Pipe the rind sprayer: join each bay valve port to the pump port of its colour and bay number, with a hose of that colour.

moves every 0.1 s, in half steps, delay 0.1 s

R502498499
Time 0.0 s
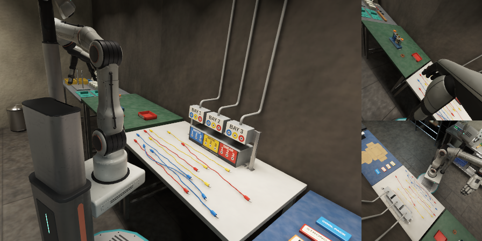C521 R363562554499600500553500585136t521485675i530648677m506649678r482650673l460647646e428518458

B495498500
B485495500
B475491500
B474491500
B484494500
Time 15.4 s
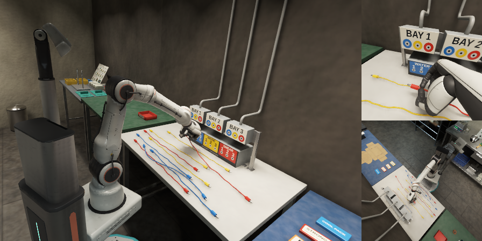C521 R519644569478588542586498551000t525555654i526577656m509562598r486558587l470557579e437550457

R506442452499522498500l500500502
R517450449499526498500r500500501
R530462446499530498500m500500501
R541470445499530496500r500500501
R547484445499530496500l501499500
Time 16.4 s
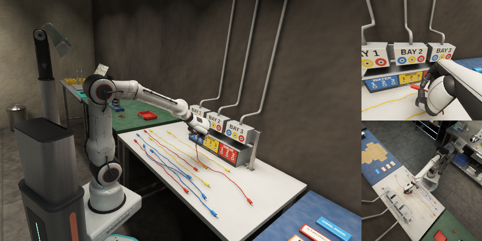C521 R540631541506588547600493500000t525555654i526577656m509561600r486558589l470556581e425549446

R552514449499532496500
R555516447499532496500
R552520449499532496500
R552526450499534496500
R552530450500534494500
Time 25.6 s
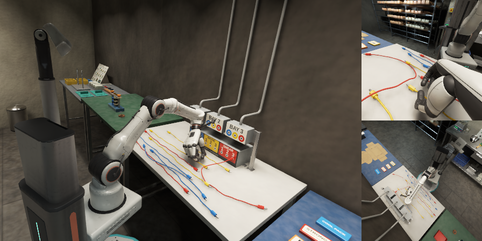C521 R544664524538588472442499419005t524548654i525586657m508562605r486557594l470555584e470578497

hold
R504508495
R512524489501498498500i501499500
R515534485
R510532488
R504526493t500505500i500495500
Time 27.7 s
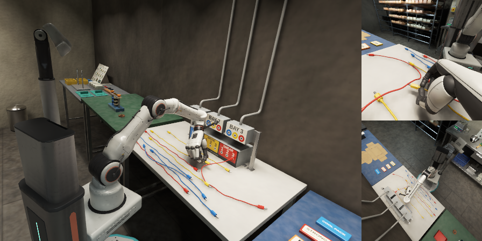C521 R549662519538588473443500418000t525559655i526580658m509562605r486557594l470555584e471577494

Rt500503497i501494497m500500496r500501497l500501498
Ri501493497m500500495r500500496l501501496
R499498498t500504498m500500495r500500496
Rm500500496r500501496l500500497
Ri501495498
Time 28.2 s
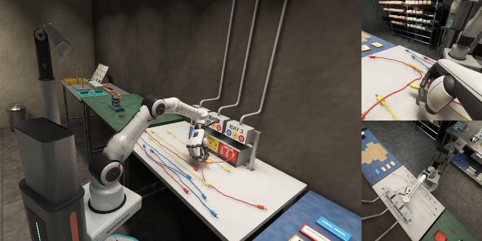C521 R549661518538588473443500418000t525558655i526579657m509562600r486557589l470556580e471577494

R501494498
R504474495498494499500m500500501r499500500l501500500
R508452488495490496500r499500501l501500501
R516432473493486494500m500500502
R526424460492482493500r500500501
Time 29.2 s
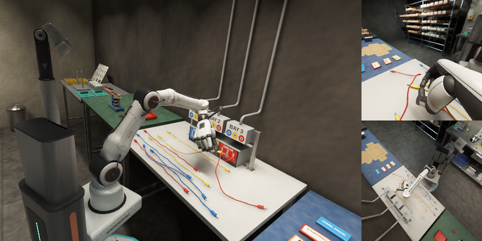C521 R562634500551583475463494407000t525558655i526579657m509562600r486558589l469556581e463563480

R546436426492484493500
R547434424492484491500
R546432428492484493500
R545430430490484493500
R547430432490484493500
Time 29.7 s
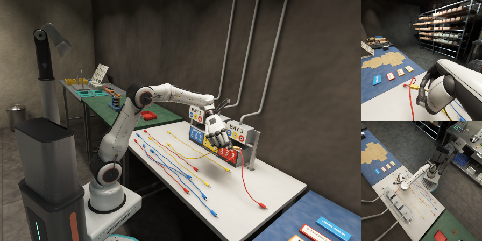C521 R575616481558578478478489403000t525558655i526579657m509562601r486558589l470556581e458557469

R548426437492484491500
R548420443492482491500i501495497
R545414453490480491500t501506497i501494497
R544410463488480490500m500500499r500500499
R544404477488478490500t501507497i501493497l500500499
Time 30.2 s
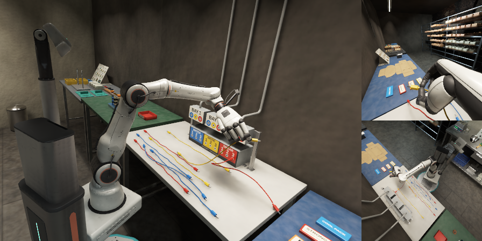C521 R589594466566573482494481402000t525558655i526578657m509562601r486558589l470556581e453554461

R542402491490478491500i501493496
R538400507490478491500t501508496i501492496m500500499r500500499
R536400519490478491500l501500499
R532402532490478491500t501509495i502491495m500500499r500500499
R529404542491478489500t501510495m500500499
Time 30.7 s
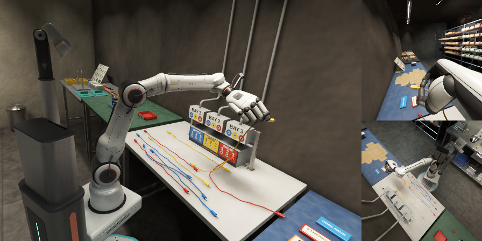C521 R600568467573567489512472405000t524558655i526578657m509562599r486558588l470556580e454554460

R525406549491478489500i502490494m500500498r500501499l500501499
R522406552490478491500t501511494i502489494r500501499
R517408555490478491500
R513408556493478490500t501512493i502488493r500500499l501500499
R505406554493478490500m500500499
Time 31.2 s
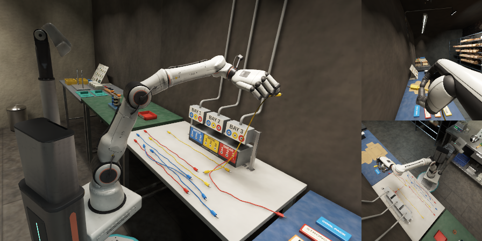C521 R606542480579561498528462412000t525558655i526578657m509562597r486559587l469557578e459557464

R499408548490478491500t502513493i503487493r500500499
R492416535492480491500
R485434525495482494500t502514492i502486492m500500499r499501499l500500499
R473482515499488502500
R460534507503492511500t502516491i501485491m500501499r500501498
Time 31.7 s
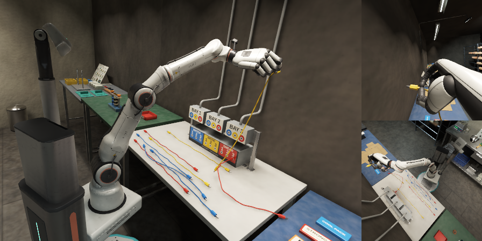C521 R605522490581558508540454421000t524558655i527578657m509562596r486559585l469557577e459557466

R454568501507496519500
R446580493508496523500t503517491i503484490m500500499l501501499
R443586488507496525500i504483490m500500499
R440588483505498524500t504518490
R440588483506498523500i504482489m500500499r499500499l500500499
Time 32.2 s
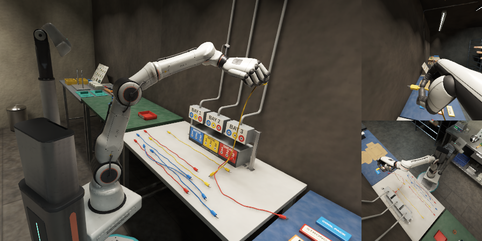C521 R591543490569570514550467420000t523559655i526578657m509563594r486560584l470558576e443551456

R440588485505498520500t504519489m500500499
R439586488505498520500i504481488r500500499
R437588496505498520500t504520488m500500499
R435586502503498518500t504521488i504480487r500501499l501501499
R435584508502498513500
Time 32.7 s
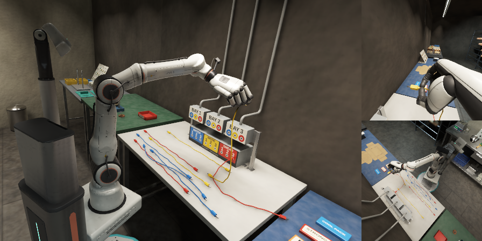C521 R574568488557580520556480420000t524559655i527578658m509563593r486560583l469558575e427549448

R436584519500498513500t504522487i504479486m500501499r500501499
R438584526501498511500
R442582535502500509500t504523486i504478485m500501499r500500499l500500499
R446580543502500509500
R450582552t505524485i505477484m500500499r499500499
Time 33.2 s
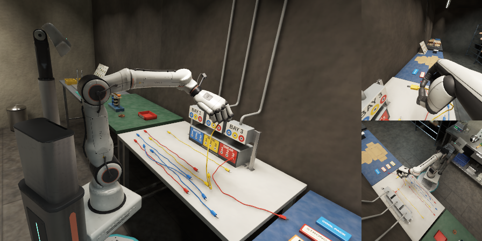C521 R557591495551584522558485420000t524559655i526578658m509564592r486560581l469559574e420549442

R456580558500498506500
R465580565t505525484i505476483m500500499r500501499l500500499
R472580567
R479580571
R485578573
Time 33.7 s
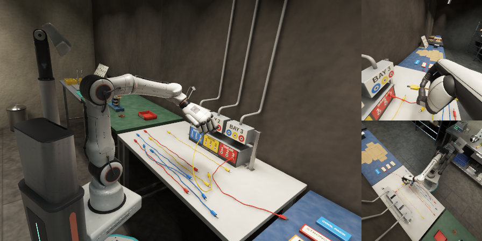C521 R547613512548585522559487420000t524559655i526578658m509564590r486561580l469559573e426549447

R493580573
R502580573500500500500i505475483m500500499r499500499l501501499
R513580570
R520582568
R525584564502498499500
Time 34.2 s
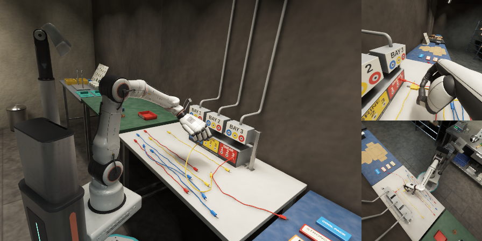C521 R547636532548585521558487420000t524559655i527578658m509564590r485561580l469560572e440552466

R528578554
R520548533
hold
hold
R499496496
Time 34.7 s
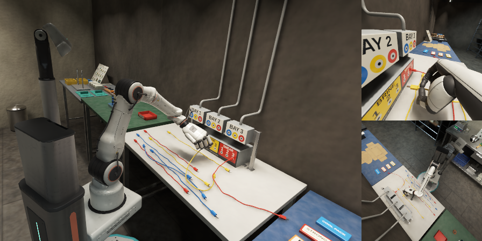C521 R552649542549585522559487420000t524559655i527578658m509564589r485561580l469560572e446556475

hold
hold
hold
R501498498
hold
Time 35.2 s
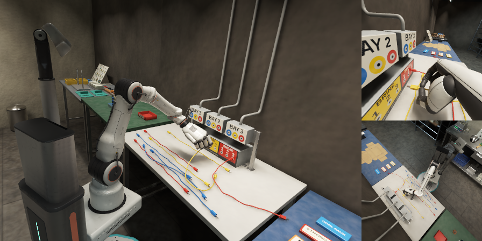C521 R552649542548585522559487420000t524559655i527578658m509564589r485561580l469560572e446555475

R501498498
hold
hold
R513528512
R526556526
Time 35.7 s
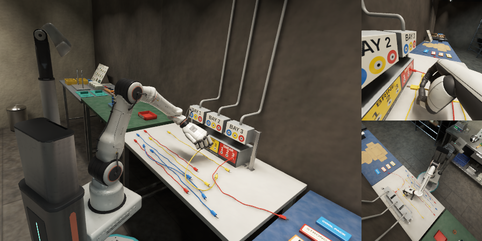C521 R552650542549585522559487420000t524559655i527578658m509564589r485561580l469560572e447556477

R526560526498500499500
R519542520
R510520509
hold
hold
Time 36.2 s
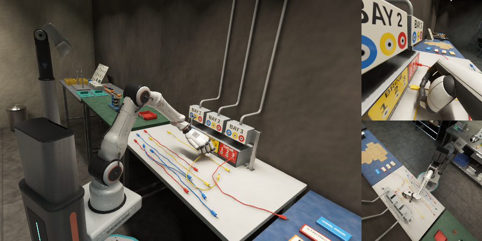C521 R558661547549585521559486420000t524559655i527578658m509564589r485561580l469560572e453561485

hold
hold
hold
R499498498501500498500
hold
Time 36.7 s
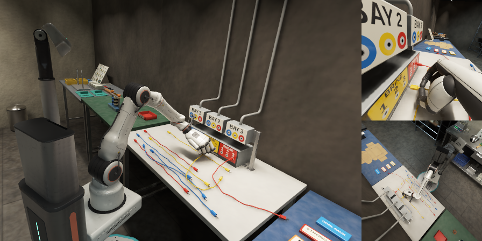C521 R558661547549585521559486420000t524559655i527578658m509564589r485561580l469560572e453561485

hold
hold
hold
hold
hold
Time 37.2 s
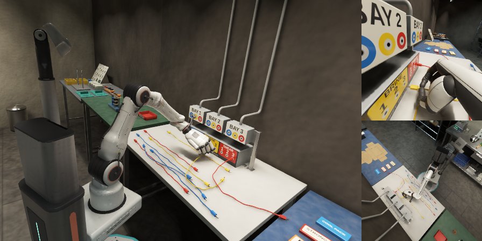C521 R558661547549584522559486420000t524559655i527578658m509564589r485561580l469560572e453561485

hold
hold
hold
R499488498
R498480499
R501484502
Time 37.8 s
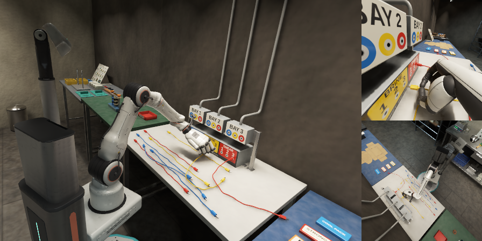C521 R557660547549584522559486420000t524559655i527578658m509564589r485561580l469560572e452561484

R505494504
R507498504
R507498504
R505498504
R506500502
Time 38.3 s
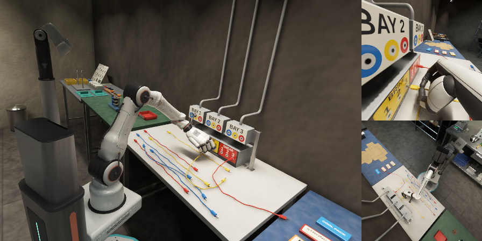C521 R559659549549584521559486420000t524559655i527578658m509564589r485561580l469560572e453562485

R504498501
hold
hold
hold
hold
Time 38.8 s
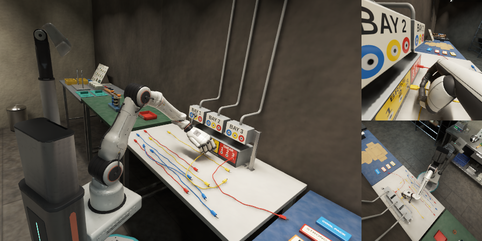C521 R560659549549584521559486420000t524559655i527578658m509564589r485561580l469560572e453562485

hold
hold
R499504502
R499508504
R502506507
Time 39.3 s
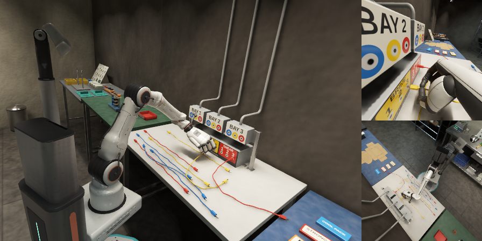C521 R560659549549584521559486420000t524559655i527578658m509564589r485561580l469560572e454562486

R508502509
R513500514
R516500515
R522500519
R527498522
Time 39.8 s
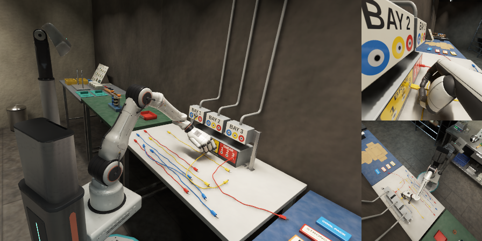C521 R562660551550584521558486420000t521559655i526579658m509564589r485561580l469560572e456564488

R523498521
hold
hold
hold
R509498511t508526484
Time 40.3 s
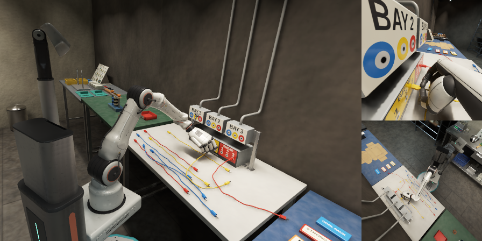C521 R563660552550584521558486419000t520559655i526579658m509564589r485561580l469560572e456565489

R505498506t507519488i504480487m500499502r500499502l501499502
R501498502t505503495i501494494m500499508r500500505l502496504
R496496501499496502500t504489500i499507498m499501511r500499508l501497510
R480480498499492502500t504486502i499510500m499499512r500497511l501498506
R460464493499486502500t501486502i498511501l500499503
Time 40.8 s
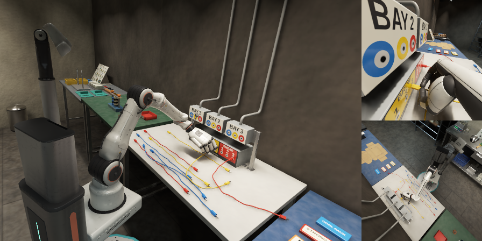C521 R562660553549584522560486421000t524554654i526582655m509563599r485560587l469556579e454563487

R435462494499482504500t500494500i499504501m500499504l500500502
R415468498501478504500t500499499r500500502
R401476505501476504500m500500501l501500503
R396486505500476506500
R396494507498476506500l501500502
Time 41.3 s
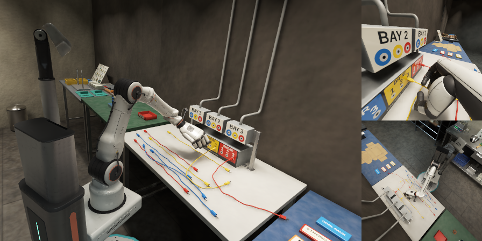C521 R541652553542585531574488434010t525544655i525589657m509562605r486557594l469555583e440553472

R394500505498476506500
R393506504500474506500
R395510503500474506500
R396512501500472508500
R396514501500472508500
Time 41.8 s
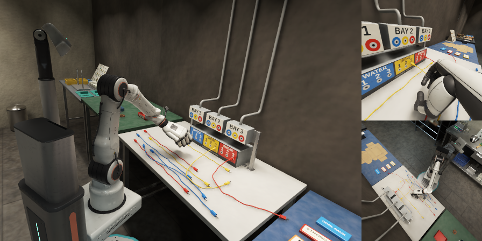C521 R511653555531587539588490453010t525545655i525589657m509561605r486557594l470555585e430549457

R396516499500472508500
R396516499500472508500
R398516500500474506500
R398516500500474506500
R396516501500474508500
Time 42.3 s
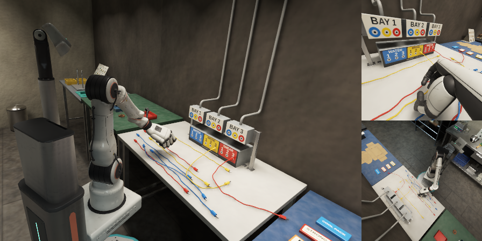C521 R482657556517588545597494476010t525545655i525589657m509561605r486557594l470555585e427549444

R398516502500474508500
R407518504500476508500
R421518506498478506500
R442518506498480506500
R465518506500482506500
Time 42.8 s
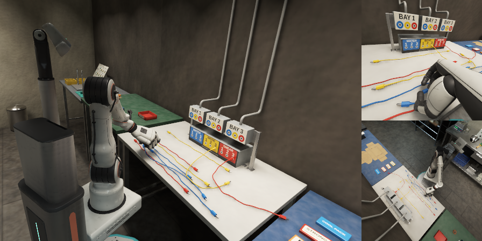C521 R456662557504588547600498497010t525545655i525589657m509561605r486557594l470555585e428549440

R484514504
R496504501
hold
hold
hold
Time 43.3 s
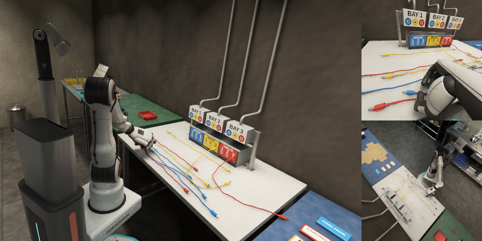C521 R453664558499588547600500503010t525545655i525589657m509561605r486557594l470555585e428549439

hold
R502500501
hold
R502500501
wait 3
R498516508500498500500
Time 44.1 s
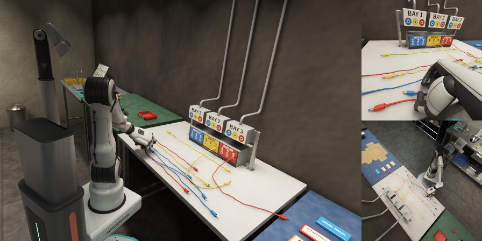C521 R453664558499588547600500503010t525545655i525589657m509561605r486557594l470555585e428549440

R496532515t500503499i501496498m500500499r500500499l500500499
R498534514500498500500t500502500i501497500m500501500r501500500l501500500
R498528508i500498499r500500499
R499522502t500504498i500496498m500500498r500500497l501500498
R499516502t500503500i500496500m500500501r499500500l500500501
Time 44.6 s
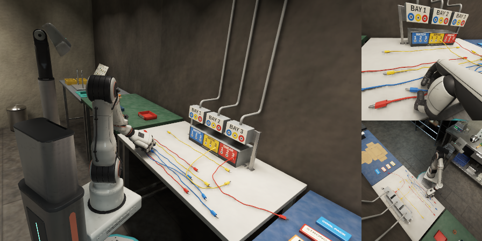C521 R452672561498588547600500504006t525547654i525586656m509562605r486557593l470555584e427549449

R502512501t499497501r500500501l500500501
Ri500497501
Ri501495500
Rt499497503
Ri500495500
